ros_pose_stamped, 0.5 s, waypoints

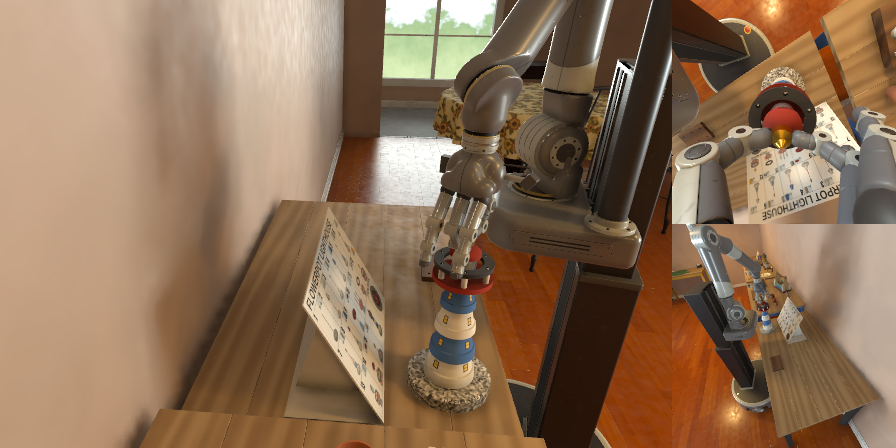R 195 315 338, 0 0 -100, 33 94 0, 21, tips 0 -26 158, 30 98 175, 0 19 160, -30 95 176. Base. Camera 157 1155 759, 29 -85 -43, -94 -33 1
pose: {position: {x: 0.1946, y: 0.3152, z: 0.3378}, orientation: {x: -0.168, y: -0.986, z: 0.000, w: 0.001}}
gripper: {position: 0.0210}
thumb: {thumb_x: 0.0000, thumb_y: -0.0257, thumb_z: 0.1581}
index: {index_x: 0.0303, index_y: 0.0978, index_z: 0.1752}
middle: {middle_x: 0.0000, middle_y: 0.0186, middle_z: 0.1597}
ring: {ring_x: -0.0303, ring_y: 0.0949, ring_z: 0.1758}
base: {forward: 0.0000, left: 0.0000, turn_left: 0.000}

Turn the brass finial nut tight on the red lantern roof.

pose: {position: {x: 0.1937, y: 0.3149, z: 0.3385}, orientation: {x: -0.608, y: -0.794, z: -0.001, w: -0.002}}
gripper: {position: 0.0063}
thumb: {thumb_x: 0.0000, thumb_y: -0.0194, thumb_z: 0.1556}
index: {index_x: 0.0303, index_y: 0.0949, index_z: 0.1756}
middle: {middle_x: 0.0000, middle_y: 0.0108, middle_z: 0.1566}
ring: {ring_x: -0.0303, ring_y: 0.0943, ring_z: 0.1762}
base: {forward: 0.0001, left: 0.0000, turn_left: 0.000}
